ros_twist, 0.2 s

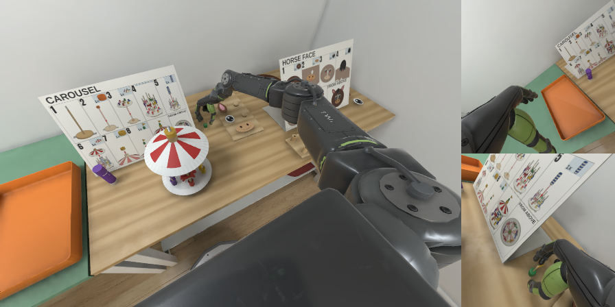R 642 -208 44, -15 19 -97, 82 58 -1, 38, tips 15 20 124, 24 73 126, 6 73 126, -10 40 66, -21 40 59. L 331 483 397, -1 0 -100, -100 0 1, 96, tips 15 12 123, 21 -106 124, 4 -106 125, -13 -107 122, -28 -104 102. Base. Head -29 54. Camera 86 -33 580, 51 -28 -81, -48 -88 0

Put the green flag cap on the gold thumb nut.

right_twist: {linear: {x: 0.009, y: 0.010, z: -0.045}, angular: {x: 0.01, y: -0.03, z: 0.00}}
right_gripper: {position: 0.037}
right_thumb: {thumb_x: 0.000, thumb_y: 0.000, thumb_z: 0.000}
right_index: {index_x: 0.000, index_y: 0.000, index_z: 0.000}
right_middle: {middle_x: 0.000, middle_y: 0.000, middle_z: 0.000}
right_ring: {ring_x: 0.000, ring_y: 0.000, ring_z: 0.000}
right_little: {little_x: 0.000, little_y: 0.000, little_z: 0.000}
left_twist: {linear: {x: 0.000, y: 0.000, z: 0.000}, angular: {x: 0.00, y: 0.00, z: 0.00}}
left_gripper: {position: 0.096}
left_thumb: {thumb_x: 0.000, thumb_y: 0.000, thumb_z: 0.000}
left_index: {index_x: 0.000, index_y: 0.000, index_z: 0.000}
left_middle: {middle_x: 0.000, middle_y: 0.000, middle_z: 0.000}
left_ring: {ring_x: 0.000, ring_y: 0.000, ring_z: 0.000}
left_little: {little_x: 0.000, little_y: 0.000, little_z: 0.000}
cmd_vel: {linear: {x: 0.000, y: 0.000}, angular: {z: 0.00}}
head: {pan: 0.00, tilt: 0.00}
